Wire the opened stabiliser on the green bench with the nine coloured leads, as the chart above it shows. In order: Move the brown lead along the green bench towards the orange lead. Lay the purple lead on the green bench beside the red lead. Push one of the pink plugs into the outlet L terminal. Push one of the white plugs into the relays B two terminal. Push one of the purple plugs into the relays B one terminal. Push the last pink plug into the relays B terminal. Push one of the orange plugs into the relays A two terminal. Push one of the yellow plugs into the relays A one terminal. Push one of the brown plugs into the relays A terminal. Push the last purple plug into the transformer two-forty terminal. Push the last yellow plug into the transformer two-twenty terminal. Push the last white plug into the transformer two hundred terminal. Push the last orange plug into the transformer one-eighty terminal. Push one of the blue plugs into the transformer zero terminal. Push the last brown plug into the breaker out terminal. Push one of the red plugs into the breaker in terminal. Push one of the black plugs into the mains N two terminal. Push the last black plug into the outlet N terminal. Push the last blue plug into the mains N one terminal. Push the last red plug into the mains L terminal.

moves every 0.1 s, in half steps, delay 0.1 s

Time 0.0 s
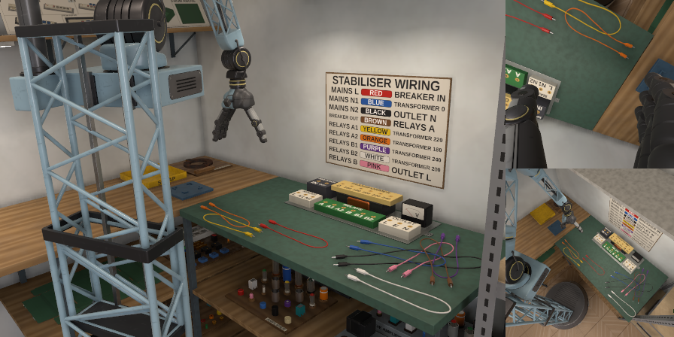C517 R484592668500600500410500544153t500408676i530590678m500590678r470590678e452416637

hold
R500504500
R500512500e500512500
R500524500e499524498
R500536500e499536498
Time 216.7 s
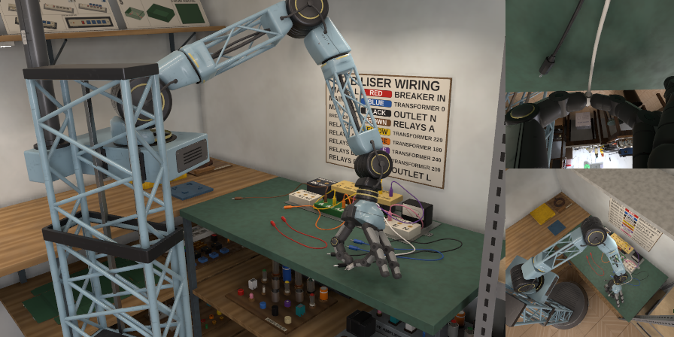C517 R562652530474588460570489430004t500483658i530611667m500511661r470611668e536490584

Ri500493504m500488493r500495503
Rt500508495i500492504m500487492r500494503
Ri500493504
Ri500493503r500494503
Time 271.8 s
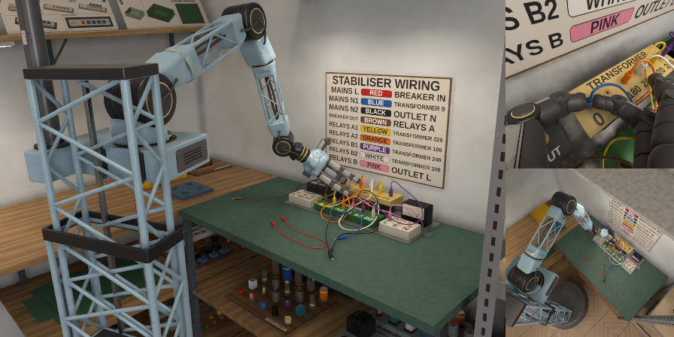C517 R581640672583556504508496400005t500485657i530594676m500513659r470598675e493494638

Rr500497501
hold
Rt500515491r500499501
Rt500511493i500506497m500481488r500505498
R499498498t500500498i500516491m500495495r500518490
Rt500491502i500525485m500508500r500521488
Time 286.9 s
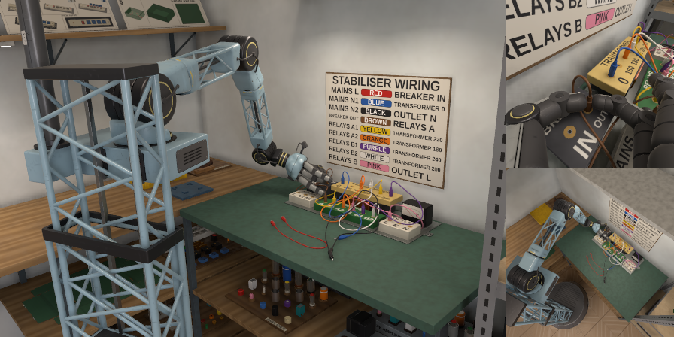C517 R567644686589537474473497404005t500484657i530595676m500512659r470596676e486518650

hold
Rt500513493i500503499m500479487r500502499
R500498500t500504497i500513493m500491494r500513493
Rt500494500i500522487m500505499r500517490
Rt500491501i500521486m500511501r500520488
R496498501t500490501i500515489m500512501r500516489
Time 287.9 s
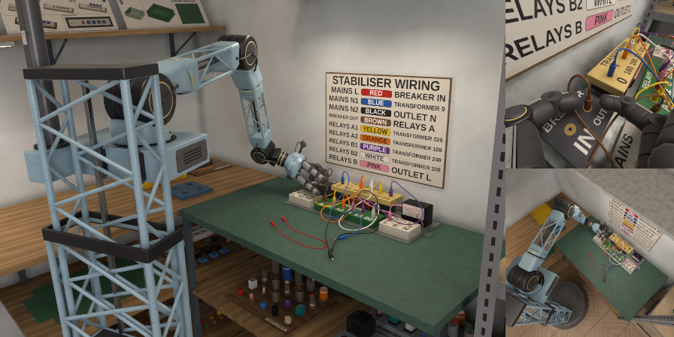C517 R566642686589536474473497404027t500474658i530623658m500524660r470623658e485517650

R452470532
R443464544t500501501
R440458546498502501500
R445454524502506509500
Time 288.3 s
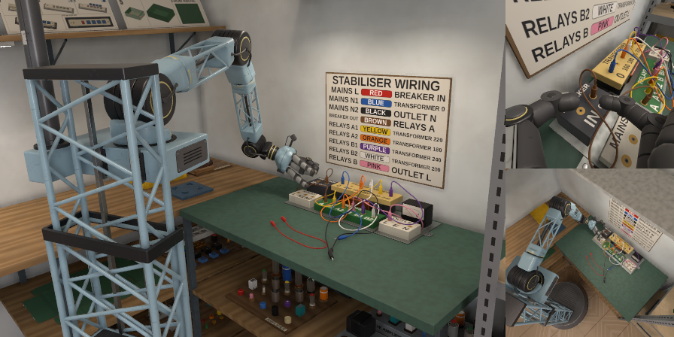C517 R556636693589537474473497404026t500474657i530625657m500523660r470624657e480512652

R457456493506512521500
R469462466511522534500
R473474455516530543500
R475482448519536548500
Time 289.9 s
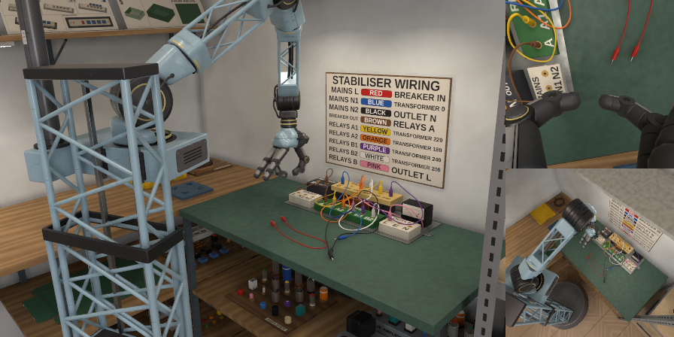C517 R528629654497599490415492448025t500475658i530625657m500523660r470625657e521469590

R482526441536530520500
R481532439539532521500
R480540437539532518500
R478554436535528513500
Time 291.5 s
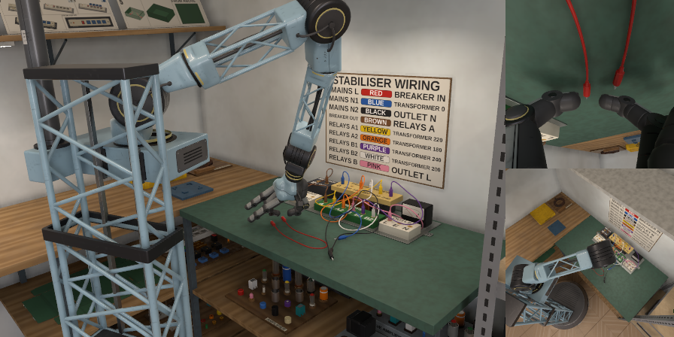C517 R520658631480591537404488476025t500475658i530625657m500523660r470625657e545492554

R498512501
R500506500
hold
hold
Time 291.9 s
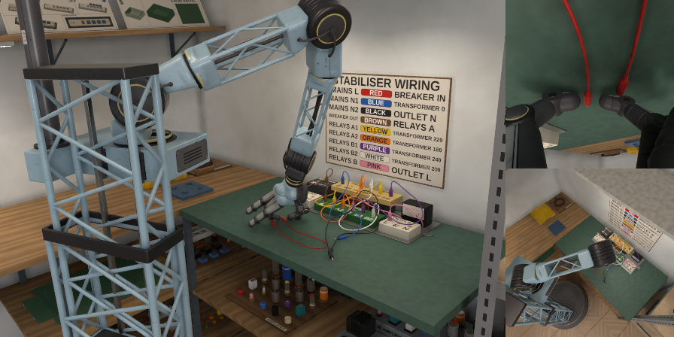C517 R520662631480591537404489476025t500475658i530625657m500523660r470625657e545495556

R500500500
Rt500501500m500498500
Rt500505500m500495500
hold
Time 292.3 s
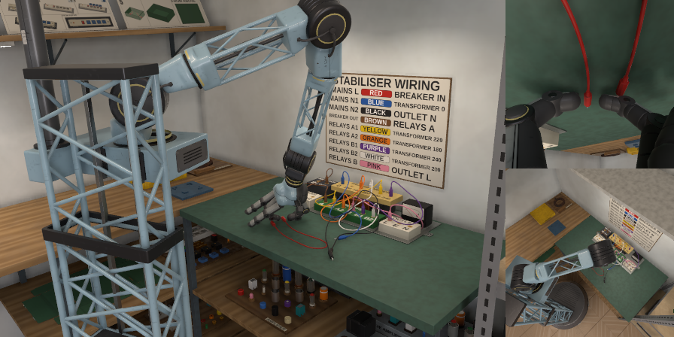C517 R520662631480591537404489476025t500475658i530625657m500523660r470625657e545495556

Rm500495500
Rt500504500m500495500
Rm500495500
Rt500504499m500495500
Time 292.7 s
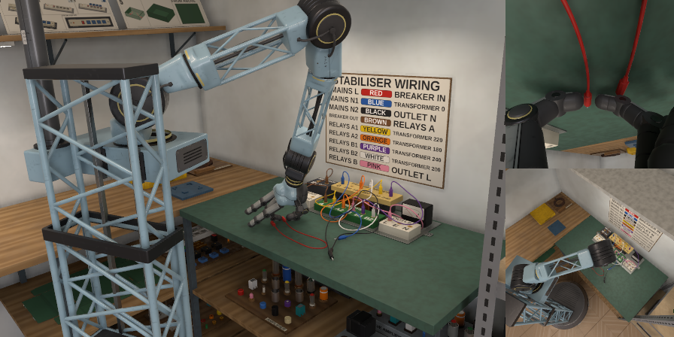C517 R520662631480591537404489476014t500480658i530625657m500517660r470625657e545495556

Rt500504499m500495500
Rt500504499m500495500
Rt500504500m500495500
Rt500501499m500496498
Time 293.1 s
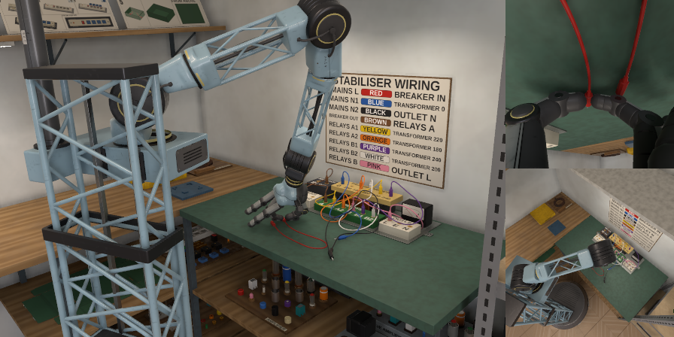C517 R520662631480591537404489476005t500483658i530625657m500511660r470625657e545495556

Rt500507495i500494505m500487491r500497503
Rt500512491i500493506m500479485r500493506
Rt500515490i500493506m500476483r500491508
Rt500516490i500492506m500475483r500492506
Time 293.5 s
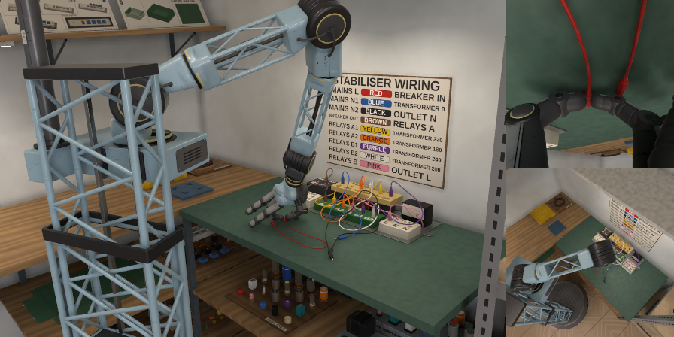C517 R520662631480591537404489476004t500483658i530621660m500511660r470622660e545495556

R500494500i500492506r500492506
R500484500i500492506r500493505
R500470500i500492505
R500456500i500492505
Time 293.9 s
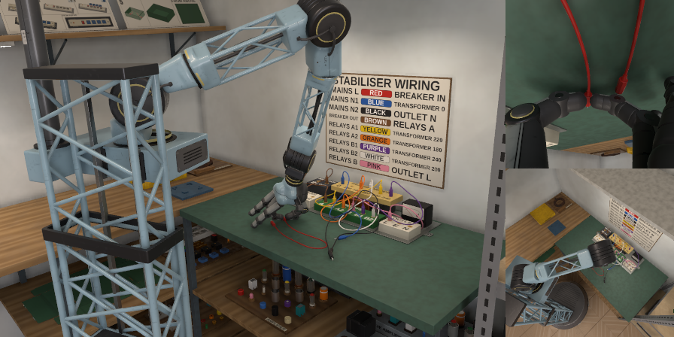C517 R520660631480591537404489476004t500483658i530612667m500510660r470608670e545494555

R501448502i500492505r500501499
R498450501i500492504
R500468500
hold
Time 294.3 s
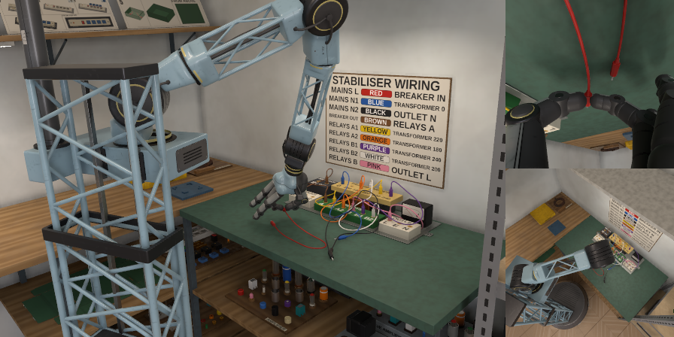C517 R520651631480591537404489476004t500483659i530602673m500510660r470604673e542486551

Ri500495502
hold
R500494503497498500500
R505472514490492497500
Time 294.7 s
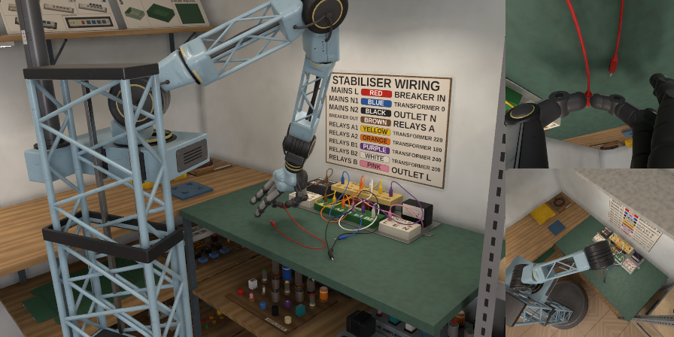C517 R520649631480591537404489476004t500483659i530596676m500510660r470603674e542485550

R512448529482484493500e467444546
R516440541473474488500e453434584
R518444549465464484500
R520450555460456480500e449458617
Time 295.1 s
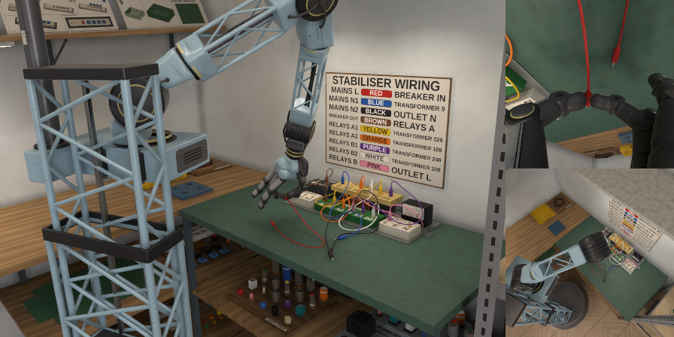C517 R522641635481595525406490467004t500483659i530595676m500510660r470603674e536476558

R523456556460454478500e446470620
R523458556462456474500e440476622
R522460559465456471500
R523462560468456469500
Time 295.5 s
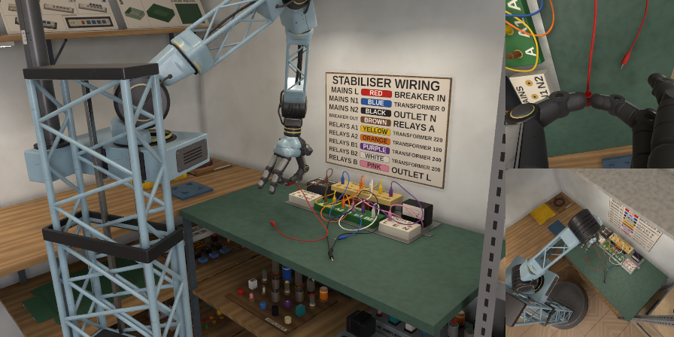C517 R527631646493600495419492442004t500483659i530595676m500510660r470603674e525469581

R526466561472458466500
R525468562474458462500
R526470563475456461500
R529474564477456460500
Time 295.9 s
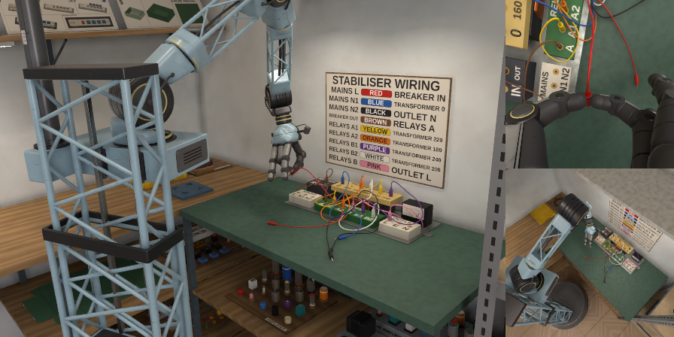C517 R533624658520595477439494421004t500483659i530595676m500510660r470603674e512467602

R530478562480456457500
R532486561485456454500
R532490561489454453500
R531496557491454452500
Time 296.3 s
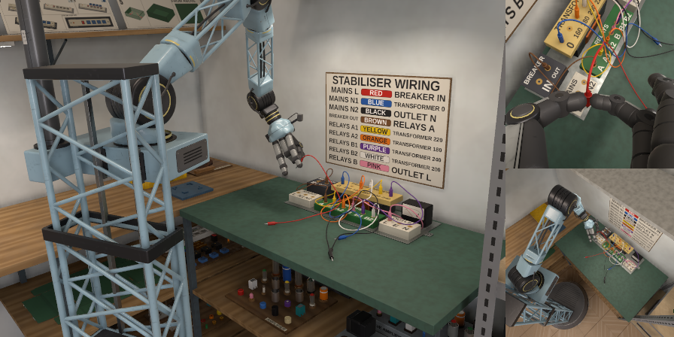C517 R539619671553581477465496406004t500483659i530595676m500510660r470603674e498469619

R533504553493456452500
R535516552499456453500
R540528552502456453500e472568562
R543552550504464462500
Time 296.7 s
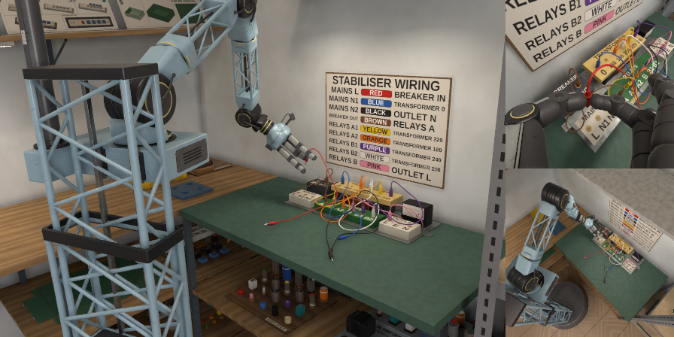C517 R547619683581559495495498400004t500483659i530595676m500510660r470603674e487476633

R547574547503474475500
R540578532503486485500
R528566516
R514542505502496499500
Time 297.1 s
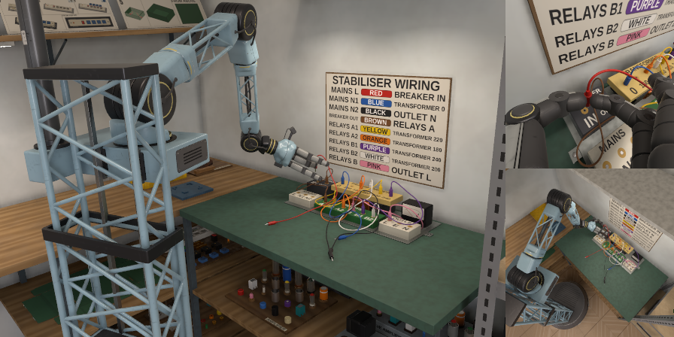C517 R557633693590541512513499401004t500483659i530595676m500510660r470603674e487498644

hold
hold
hold
R500504500503500498500
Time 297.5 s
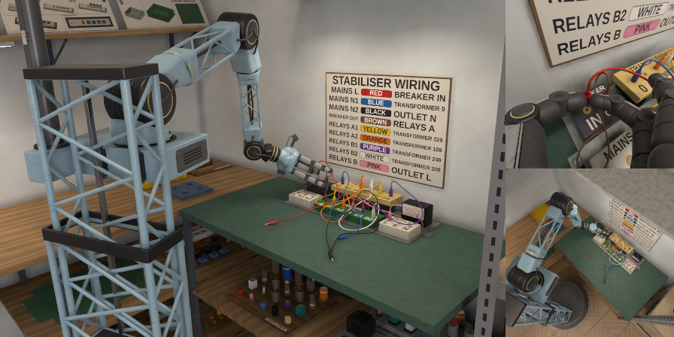C517 R558637693590541513514500401004t500483659i530595676m500510660r470603674e488500644

R502506499505500496500
R502510499t500518489m500475483
R500512500
R500514500
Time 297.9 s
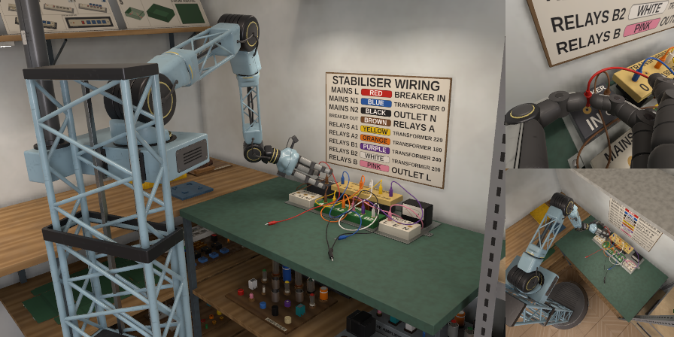C517 R558638693591540514514502401004t500483659i530595676m500510660r470603674e488502645

R500516500
R500516500
R499514498
R499510498
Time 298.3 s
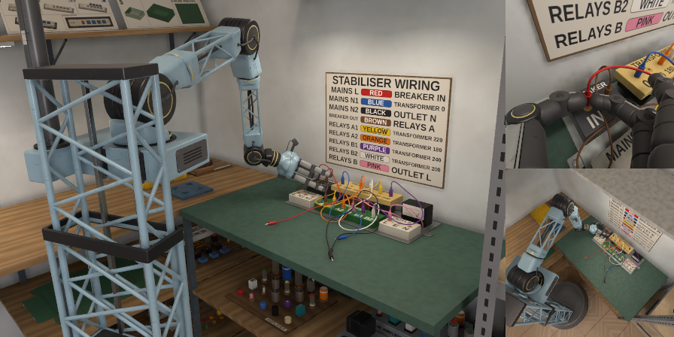C517 R558641694591540514514502401003t500484660i530595676m500510661r470603674e488504645

hold
R499504498
hold
Rt500514491m500480487r500504498
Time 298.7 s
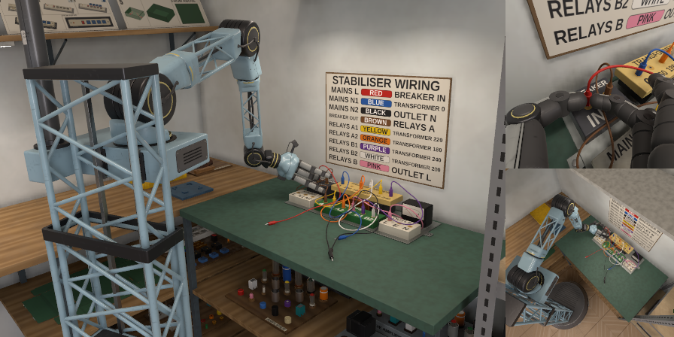C517 R558642694591540514514502401003t500484660i530595676m500510661r470603674e488505646

R499500498t500505497m500493496r500502499
Rt500499500m500501500r500499500
R502498499497502500500r500498501
R506498501496506498500t500499500
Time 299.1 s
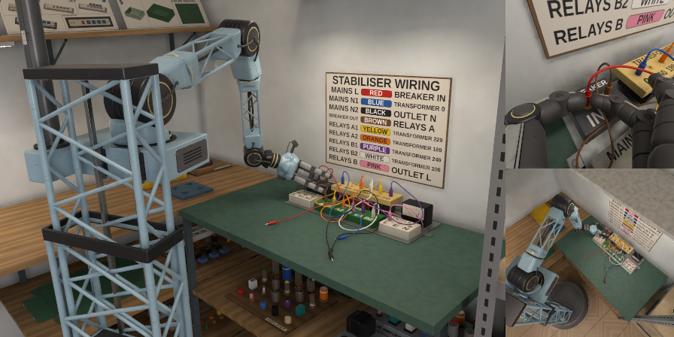C517 R558642693591540514514502401004t500483660i530595676m500510661r470604673e488505646

R511496504494510499500t500498500m500502500r500497502
R512498506492510499500t500496500i500504498m500504500r500501500
R510498503494508499500t500493499i500512494m500508499r500509494
Ri500520489m500508499r500515490
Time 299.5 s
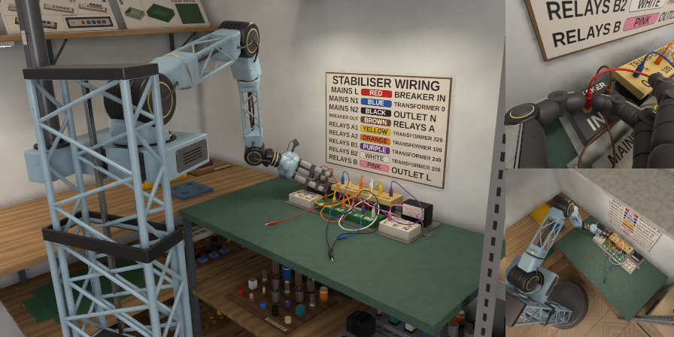C517 R560641694592539507509498400008t500481659i530595676m500512661r470602674e488507646

Rt500498499i500520488m500505500r500512492
Rt500502499i500516489m500501500r500515488
Ri500511492r500510492
Ri500507494r500508493
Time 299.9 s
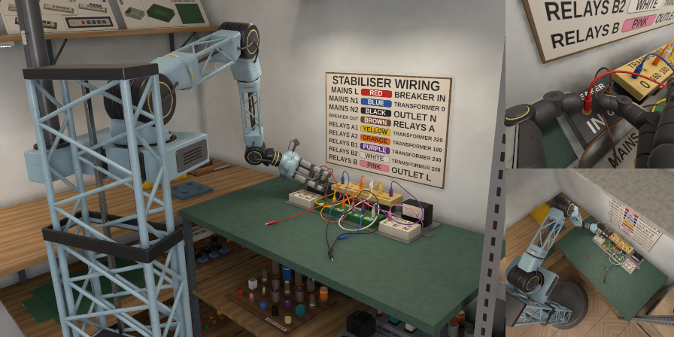C517 R560641694592539505507497400019t500477658i530617663m500519660r470615665e488507647

Rr500505495
Ri500502498
Rr500503498
Rt500503500m500496500
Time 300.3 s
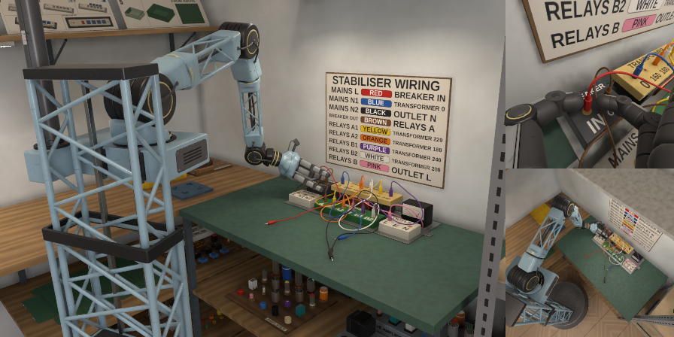C517 R560641694592539505507497400016t500479658i530623659m500519660r470623658e488507647

R503502500t500505500m500495500
Rm500495500
R503502500t500504500m500495500
Rt500499500m500499500
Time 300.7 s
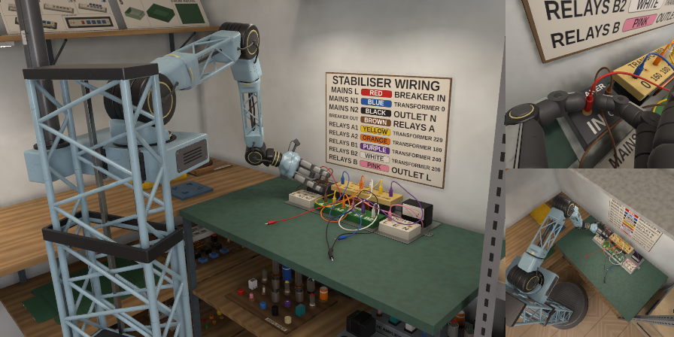C517 R561642694592539505507497400009t500483658i530622660m500515660r470625657e488508647

Rt500505496i500500499m500490494r500496503
Rt500510493i500497503m500481488r500493506
Rt500514491i500494505m500477485r500493506
R500504500i500493505m500479486r500492506
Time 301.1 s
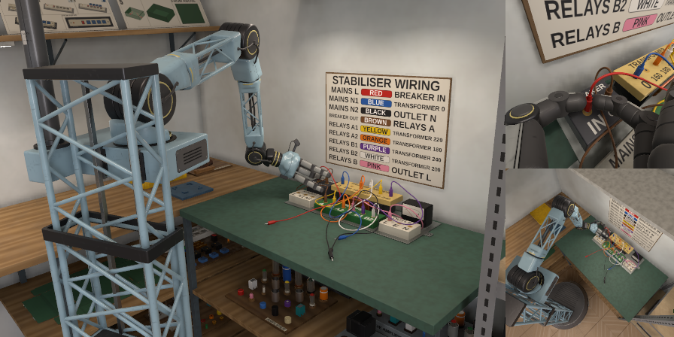C517 R561642694592539505507497400006t500483657i530619662m500512659r470621660e488508647

R499510498t500515492i500492506m500478487r500492506
R497516500i500493505r500492506
R497520500i500493505r500492505
R499520498i500496503r500492505
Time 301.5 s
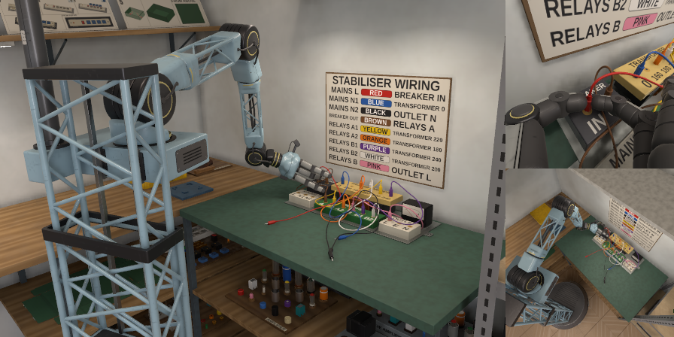C517 R561643694592539505507497400004t500484657i530611668m500512658r470612667e488509647

R499520498r500492505
Ri500500499r500492505
hold
hold
